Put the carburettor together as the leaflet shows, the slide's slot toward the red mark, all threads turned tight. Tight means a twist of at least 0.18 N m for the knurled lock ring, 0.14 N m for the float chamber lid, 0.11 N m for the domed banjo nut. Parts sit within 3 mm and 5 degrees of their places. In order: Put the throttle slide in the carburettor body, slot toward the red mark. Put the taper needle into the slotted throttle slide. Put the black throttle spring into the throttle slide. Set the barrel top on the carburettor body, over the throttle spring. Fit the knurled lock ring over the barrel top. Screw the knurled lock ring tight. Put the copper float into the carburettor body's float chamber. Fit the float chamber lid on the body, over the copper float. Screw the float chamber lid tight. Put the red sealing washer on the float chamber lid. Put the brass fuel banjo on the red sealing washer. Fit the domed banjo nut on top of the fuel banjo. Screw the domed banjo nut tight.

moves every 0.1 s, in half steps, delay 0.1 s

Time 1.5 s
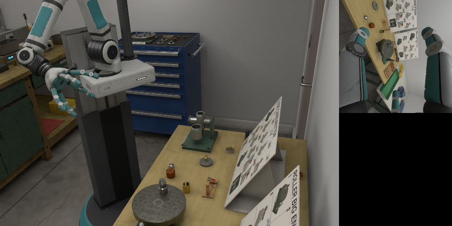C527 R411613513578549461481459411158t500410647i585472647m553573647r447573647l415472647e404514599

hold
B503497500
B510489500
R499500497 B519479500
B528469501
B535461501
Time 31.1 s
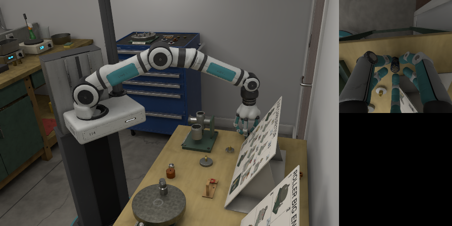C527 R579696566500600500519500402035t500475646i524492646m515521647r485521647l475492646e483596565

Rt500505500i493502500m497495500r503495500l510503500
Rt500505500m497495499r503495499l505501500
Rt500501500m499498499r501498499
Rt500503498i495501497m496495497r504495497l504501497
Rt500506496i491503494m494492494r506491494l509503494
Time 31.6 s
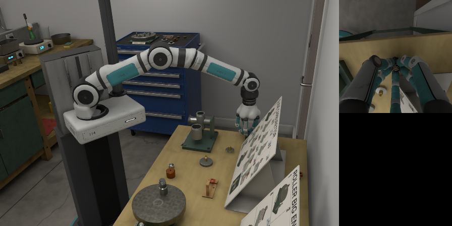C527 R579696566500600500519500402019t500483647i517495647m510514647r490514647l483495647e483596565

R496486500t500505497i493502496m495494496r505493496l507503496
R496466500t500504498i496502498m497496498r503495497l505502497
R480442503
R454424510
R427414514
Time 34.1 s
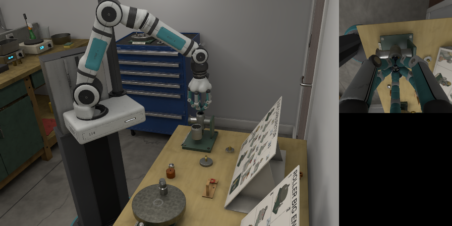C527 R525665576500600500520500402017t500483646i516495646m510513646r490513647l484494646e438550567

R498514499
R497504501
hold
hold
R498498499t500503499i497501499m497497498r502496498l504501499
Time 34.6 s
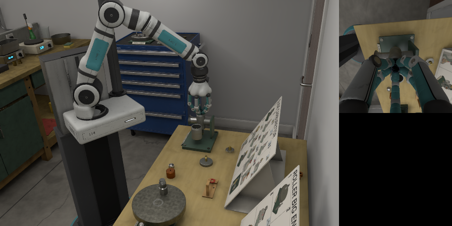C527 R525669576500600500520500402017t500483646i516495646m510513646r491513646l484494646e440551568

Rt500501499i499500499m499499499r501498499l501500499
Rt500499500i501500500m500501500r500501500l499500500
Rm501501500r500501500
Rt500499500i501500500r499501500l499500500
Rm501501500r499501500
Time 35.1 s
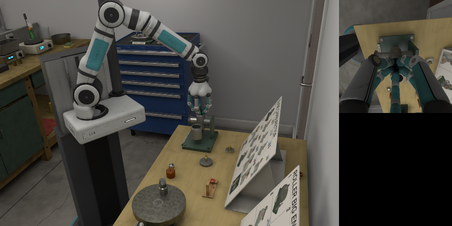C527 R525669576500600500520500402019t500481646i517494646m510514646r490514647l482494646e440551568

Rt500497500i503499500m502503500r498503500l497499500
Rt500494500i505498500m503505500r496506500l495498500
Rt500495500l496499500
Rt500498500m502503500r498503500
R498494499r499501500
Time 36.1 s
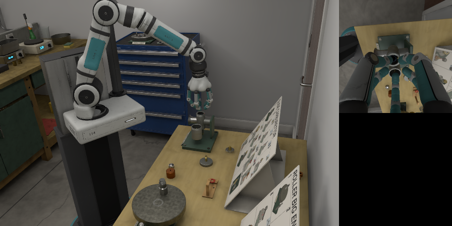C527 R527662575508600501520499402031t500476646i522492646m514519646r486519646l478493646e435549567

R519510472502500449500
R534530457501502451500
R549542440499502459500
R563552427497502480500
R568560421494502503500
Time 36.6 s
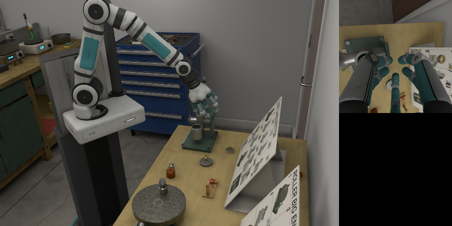C527 R535666565544590501517492402031t500476646i522492646m514519646r486519646l478493646e428546564

R567566427495502527500
R556568439500502543500
R546566452502502548500
R535558462502500548500
R523542474503500538500
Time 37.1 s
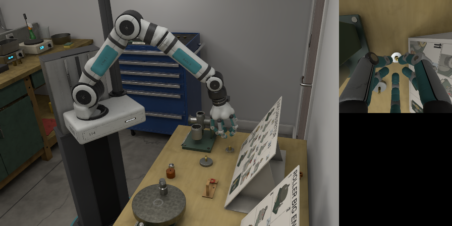C527 R552685547516599499518496402031t500476646i522492646m514519646r486519646l478493646e457561557

R514528482501500523500
R505512491501500512500
hold
hold
hold
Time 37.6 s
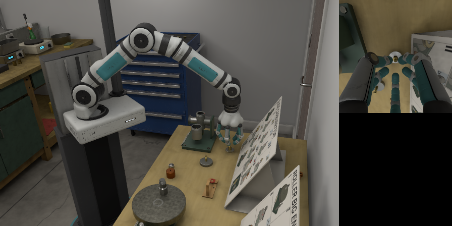C527 R555691543499600501518501402031t500476646i522492646m514519646r486519646l478493646e469574554

hold
hold
R497510501
R497522501498500499500
R496530503
R498530504
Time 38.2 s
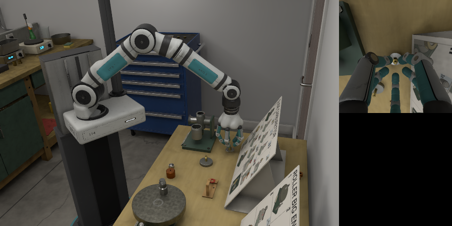C527 R555694543500600500518500402031t500476646i522492646m514519646r486519646l478493646e470575554

R497526501
R498522499
R498512499
R497502501
hold
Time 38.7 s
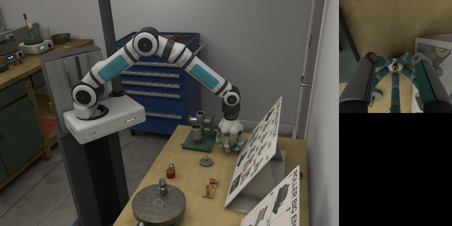C527 R555700543500600500518500402031t500476646i522492646m514519646r486519646l478493646e472578554

hold
Rt500501500m499499500r501499500
Rt500504500i497502500m498496500r503496500l504501500
Rt500504500
Rt500504500i497501500m497496500r503496500
Rt500504500i496501500m497496500r503496500l504501500
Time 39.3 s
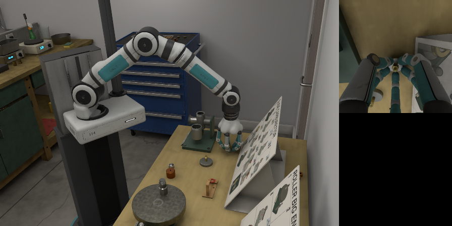C527 R555700544500600500518500402025t500480646i521493646m513517646r488517647l480493646e472578554

Rt500504500m497496500r503496500l504501500
Rt500504500i496501500m497496500r503496500l504501500
Rt500504500i496501500m497496500r503496500l504502500
Rt500504500i496501500m497496500r503496500l504502500
Ri496501500l504502500
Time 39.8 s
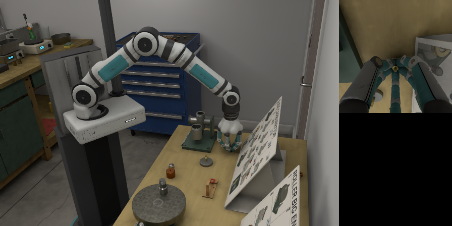C527 R555700544500600500518500402012t500486647i515495646m508511647r492511647l486495646e472578554

Rt500499500i496502500m499500499r500499499l504501500
Ri496502500l500500499
Rt500505498i496501498m496494497r504494497l505502497
Rt500509496i492502494m493490494r507490494l510503494
R497494501t500509495i491503493m492489493r508489493l512504493
R497480501t500507496i492503495m494492494r507491494l509503495
R497460501i493502496m494492495
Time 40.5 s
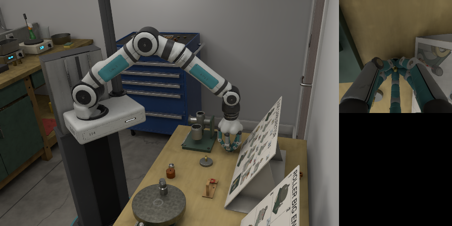C527 R555700544500600500518500402009t500487647i512496646m507510647r493510647l488496646e472578554

R491432509
R479410518
R463404537500502500500
R449410555
R442416564t500508496i491503495m492490493r507490493l510503494
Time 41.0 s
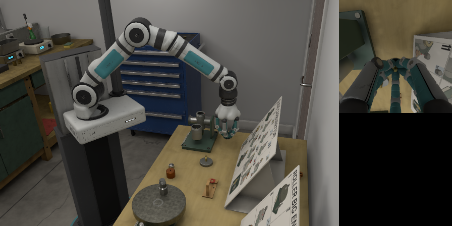C527 R551682548500600500518500402009t500487647i513496646m507510647r493510647l488496646e463567557

R439422565t500509495m491489492r508489492l512503493
R438434567t500510495i490504494r508488492
R436448566
R439472565502502501500
R444494559
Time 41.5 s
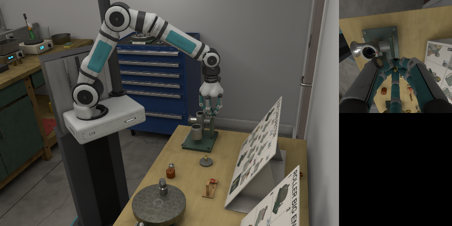C527 R537665563501600500517499401009t500487647i512496646m507509647r493509647l488496646e444553564

R455510547
R470512532
R484508514
R494500503
Ri491503495m491489492
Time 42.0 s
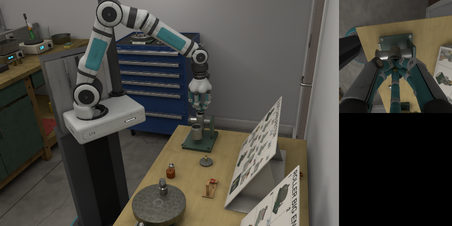C527 R526665576500600500516500401009t500487647i512496646m507509647r493509647l488496646e438550567

R498498499
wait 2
R498504499
R496510498
R496512498
R498510499
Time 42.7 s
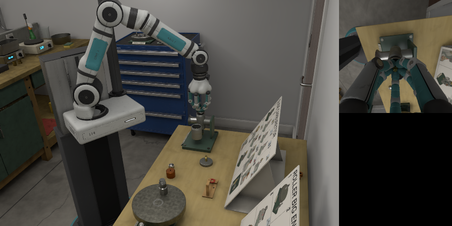C527 R525666576500600500516500401009t500487647i513496646m507509647r493509647l488496646e438550567

R498506499
hold
R498498499
hold
Rt500508496i494502497m493491494r507491494l509503495
Rt500503499i498501499m498497498r502497498l503501499
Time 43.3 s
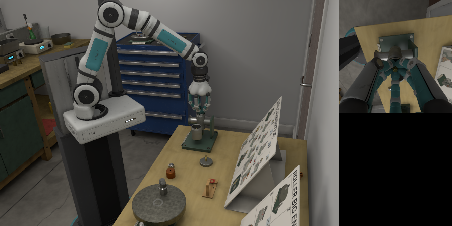C527 R525668576500600500516500401009t500487647i513496646m507509647r493509647l488496646e439551567

Rt500499500i501500500m500501500r499500500l499500500
Rm500501500r499501500
Rt500499499l499500499
Ri501499499m501501499r500501499
Rt500497500i503499500m502502500r499502500l497499500
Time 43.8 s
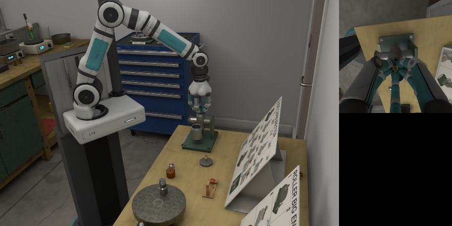C527 R525668576500600500516500401012t500484647i514496646m508511647r492511647l486495646e439551567

Rt500494500i505498500m504506500r496505500l495498500
Rt500496500i505498501
Ri503499501m502503500
Rr499502500
hold
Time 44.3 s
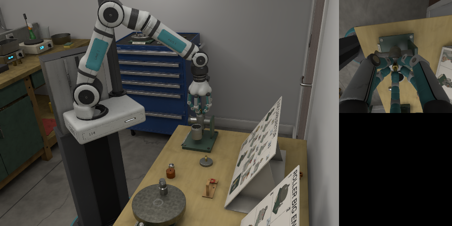C527 R525668576500600500516500401023t500480647i519494646m511516647r488515647l481494646e439551567

hold
R498478499t500497500i503499500m502503500r498503500l497499501
R496454498t500494500i506498500m504506500r496506500l494498501
R495426488497496496500t500491500i509497500m506508500r494508500l491497500
R491416470495488493500t500489500i511497500m507509500r493509500l489497500
R483444433490474484500t500489500i511496500m507510500r493510500l488496500
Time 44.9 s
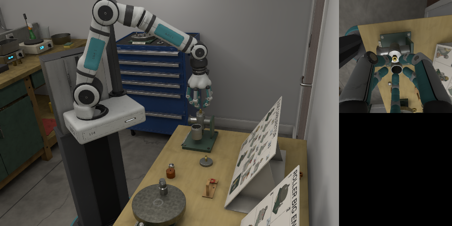C527 R525657574502600499519499402038t500473647i526492647m516522647r484522647l475492647e434548567

R476484399484460474500t500489500i512496500m507510500r493510500l488496500
R473508382480454469500t500492500
R472514380477452470500
R473516378474454473500
R474516381471456474500m501501500
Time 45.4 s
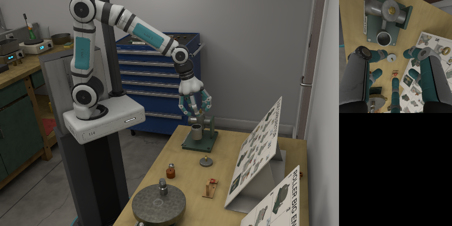C527 R520654546528595489551476417065t500459647i539487647m523532647r476533647l462487647e416543563

R475516388471460478500
R477514398472464481500
R479514401472466488500
R479514401474468498500
R480514399474470507500
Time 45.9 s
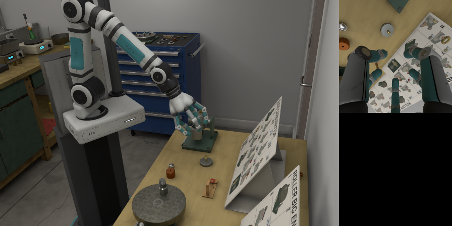C527 R515658520548586481567451445066t500459647i539487647m524533647r476533647l461487647e409543561

R479512390471466512500
R476514382470462518500
R476516377471462521500
R476516377471462521500
R476514377473462522500
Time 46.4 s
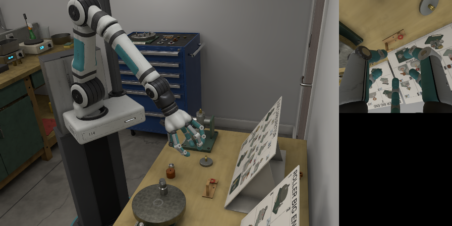C527 R509662487544586474587452487066t500459647i539487647m524533647r476533647l461487647e417544552

R476514377474462525500
R476516377474460525500
R475516379475460523500
R475514379475462523500
R477514380475462526500
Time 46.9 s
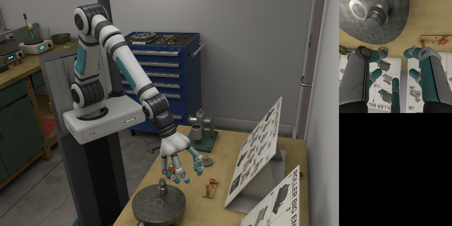C527 R503667454536588469592473530066t500459647i539487647m524533647r476533647l461487647e426550537

R477514380477460526500
R477516380479460527500
R478522382483462527500
R481532393491464529500
R486550423511474531500
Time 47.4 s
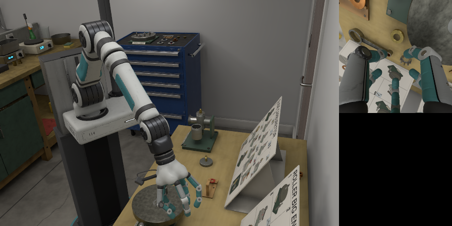C527 R497672422525590465577503563066t500459647i539487647m524533647r476533647l461487647e432561518

R493568458530486529500
R498574483537494528500
R501568494537500524500
R500548500529502517500
R497532501519500512500
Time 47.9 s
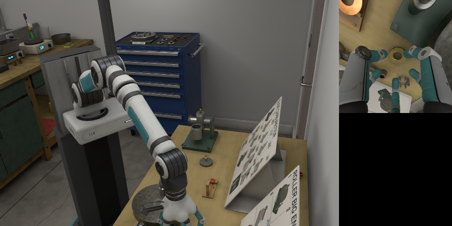C527 R496690414504600494570501572066t500459647i539487647m524533647r476533647l461487647e442586499

R497512501508500506500
R499502502504500502500
hold
hold
R497520501t500502500i498501500m499498500r501498500l502501500
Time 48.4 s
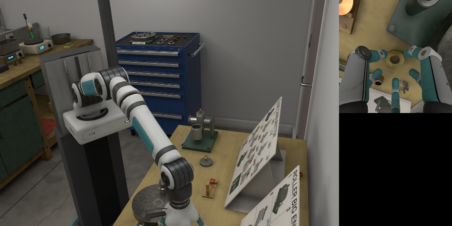C527 R496693414500600501570500572066t500459647i539487647m524533647r476533647l461487647e445595495

R497540501t500503499i496501499m498497499r502497499l503501499
R498546499t500506499i491503498m495493498r505493498l508503498
R498536499498498499500t500501500i498501500m499499500r501499500l501500500
R497520501i501500501
Rl497499501
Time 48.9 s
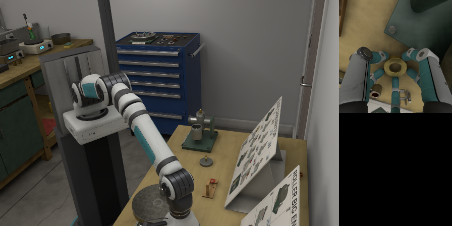C527 R496703414500600500569500572056t500463646i534489646m521529646r479529646l466489646e446600493

R499500502i503499500
Rr499502500
Rt500502500i499500500m499499500r500499500l501501500
Rt500505500i496501500m497497500r502497500l504502500
hold
Rt500505500i496501500m497497500r502497500l504501500
Rt500505500i496501500m498496500r502497500l504501500
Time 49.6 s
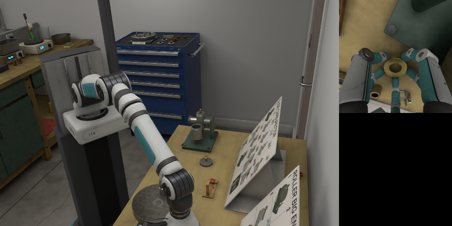C527 R496703414500600500569500572053t500466647i532490646m520528646r480528646l467489646e446600493

Ri496501500m498496500r502497500l504501500
Rt500500499i501500500m501500500r503497500l504501500
Rt500503499i496501499m498497499r502498499l503501499
Rt500507498i491503497m495493497r505494497l508503497
Rt500511496i485505494m491488495r507490495l512504495
R497498501m492488494l512504495
R497478501r507490495
R497452501
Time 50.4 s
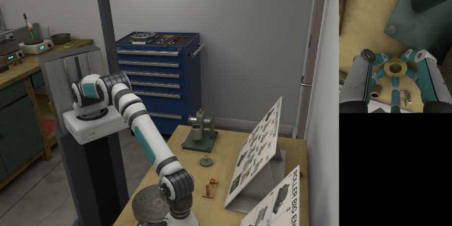C527 R496703414500600500569500572047t500469646i530490646m518526646r482525646l470491646e446600493

R499416506m493489495
R501396521500494500500
R507398551500478500500
R514420586500464500500
R519448611500454500500
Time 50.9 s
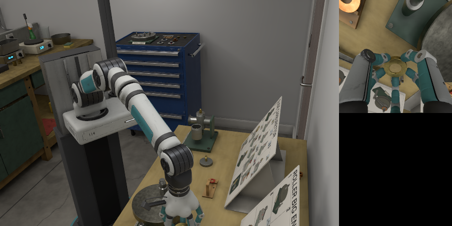C527 R497683419500600500564500577046t500469646i530490646m518526646r482525646l470490646e444586500

R519468623502448501500
R521478628502446501500
R521478628502446501500
R519478627502446501500
R519478627503446499500
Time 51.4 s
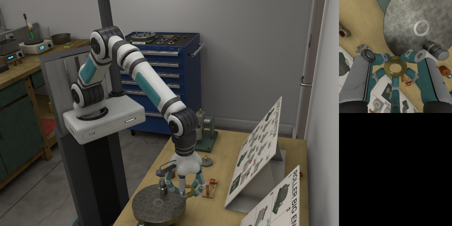C527 R503673451500600499522501598046t500469646i530490646m518526646r482525646l470490646e442565519

R519478627501446498500
R521478628501448498500
R521478628502448501500
R520478626502446501500
R520478626502446501500
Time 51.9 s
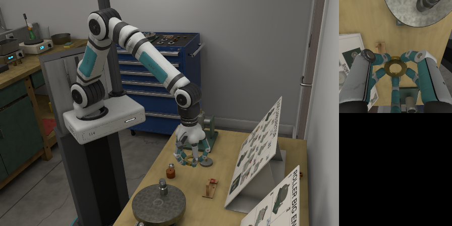C527 R509668485500600499472501596046t500469646i530490646m518526646r482525646l470491646e438554538

R519478627503448499500
R519478627503446499500
R520476626500446500500
R522476626500448500500
R521478628503448499500
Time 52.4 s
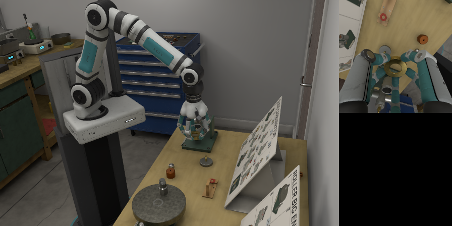C527 R515663519500600499429500571046t500469646i530490646m518526646r482525646l470490646e433549552

R519480627503446499500
R522478626502446501500
R521482624502452501500
R520490618503458499500
R517504606503470499500m494488495l512503495
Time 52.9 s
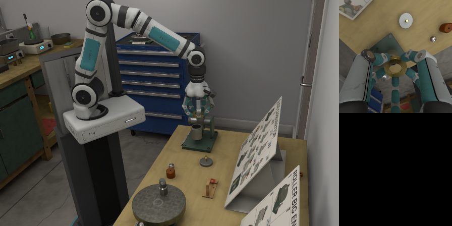C527 R521658553499600499404500529046t500469646i530490646m518526646r482525646l470490646e431547561

R516516591500482500500
R512520567500492500500
R507518547
R501510523503500499500
R499502506
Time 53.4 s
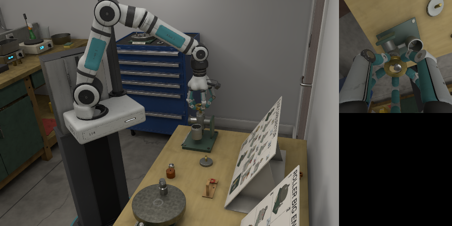C527 R525662575499600499401499513046t500469646i530490646m518525646r482525646l471490646e436549567

R498498499
hold
hold
R498502499
R498508499
R498510499
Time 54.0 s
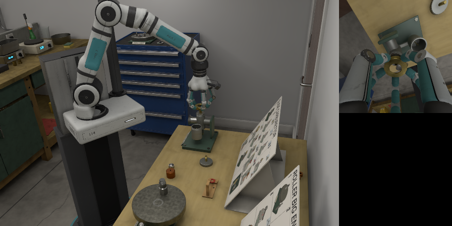C527 R525662576500600500401500513046t500469646i530490646m518525646r482525646l471490646e437550567

R498508499
R496508498
R496510498
R498510499
R498508499
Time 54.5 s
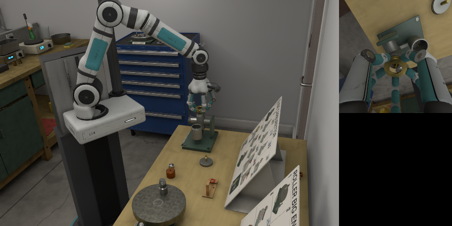C527 R525666576500600500401500513046t500469646i530490646m518525646r482525646l471490646e438550567

R498508499
R496508498
R498508499
R497506501
R497506501
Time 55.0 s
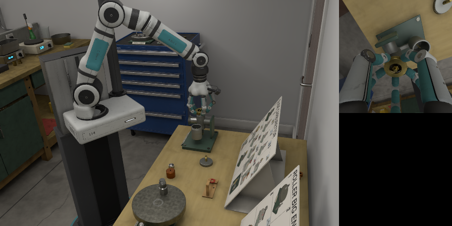C527 R525669576500600500401500513046t500469646i530490646m518525646r482525646l471490646e440551567

R497506501
hold
hold
R498498499
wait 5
R497498501500544500500
